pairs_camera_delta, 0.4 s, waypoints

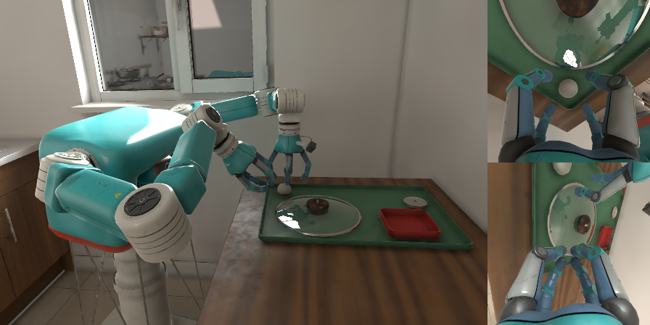R 55 49 823, 69 63 36, 58 -17 -80, 13, tips 0 -14 123, 13 0 123, 0 13 123, -13 0 123. L 129 37 969, 3 94 34, -20 34 -92, 68, tips 0 41 123, 40 0 123, 0 -40 123, -40 0 124. Base. Camera 433, -4 -94 -33

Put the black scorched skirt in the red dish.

R: position x=+0 y=+0 z=+0 grip=-1 thumb thumb_x=+0 thumb_y=+0 thumb_z=+0 index index_x=+0 index_y=+0 index_z=+0 middle middle_x=+0 middle_y=+0 middle_z=+0 ring ring_x=-1 ring_y=+0 ring_z=+0 | L: position x=+57 y=+35 z=-103 rotation rx=+0.3 ry=+0.1 rz=-0.3 grip=+2 thumb thumb_x=+0 thumb_y=+1 thumb_z=+0 index index_x=+1 index_y=+0 index_z=+0 middle middle_x=+0 middle_y=-1 middle_z=+0 ring ring_x=-1 ring_y=+0 ring_z=+0 | base forward=+0 left=+0 turn_left=+0.0
